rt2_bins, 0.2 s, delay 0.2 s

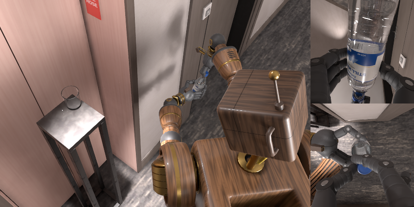R 761 -87 1134, 6 8 -100, 73 -69 -1, 24, tips 0 -17 144, 23 -10 139, 0 25 147, -23 86 142. L 766 -71 1024, 55 -83 -4, 83 55 10, 50, tips 0 36 144, 23 -32 146, 0 -32 146, -23 -33 146. Camera -302 346 2295, 60 -9 -79, -12 -99 2

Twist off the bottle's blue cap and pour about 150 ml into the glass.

0 129 128 129 122 123 204 236 128 128 128 128 128 128 128 128 128 128 128 128 128 128 128 128 128 128 182 128 128 128 128 128 128 128 128 128 128 128 128
